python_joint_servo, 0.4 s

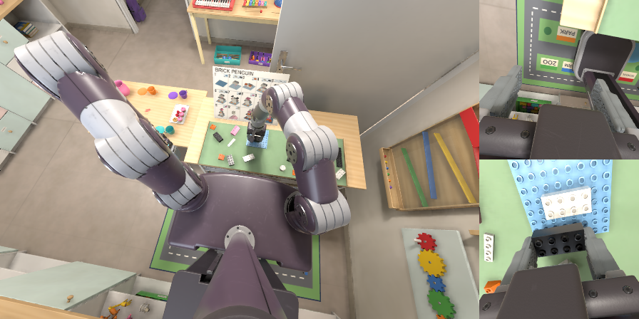R joints -25 60 23 73 1 24 25, 458 -6 71, -1 1 -100, -1 -100 -1, 62. L joints 49 18 32 123 -1 8 -49, 232 385 209, 0 0 -100, -1 -100 0, 94. Torso joints 841. Base. Camera -3 5 894, 36 6 -93, 16 -99 0
right.servo_j([-0.433, 1.049, 0.410, 1.275, 0.010, 0.412, 0.431])
right.gripper.move(0.062)
left.servo_j([0.857, 0.310, 0.552, 2.146, -0.015, 0.132, -0.852])
left.gripper.move(0.094)
torso.move(0.841)
base.move(0.000, 0.000, 0.000)

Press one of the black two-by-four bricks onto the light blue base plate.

right.servo_j([-0.438, 1.049, 0.409, 1.273, 0.005, 0.411, 0.445])
right.gripper.move(0.053)
left.servo_j([0.864, 0.317, 0.550, 2.139, -0.008, 0.136, -0.864])
base.move(0.000, -0.024, 0.000)
